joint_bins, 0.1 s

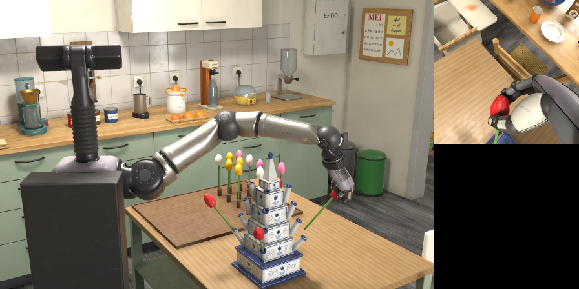R joints 144 50 -108 62 64 -72 30, 109 -723 271, 62 7 -78, -60 -59 -54, 24, tips 13 18 105, 20 53 106, 5 56 105, -8 35 50. Torso joints 823. Base. Camera -1265 -337 833, 96 -2 -28, -2 -100 -1

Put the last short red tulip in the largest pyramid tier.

137 135 121 118 128 122 126 29 128 128 128 128 128 128 128 128 128 128 128 128 128 128 128 128
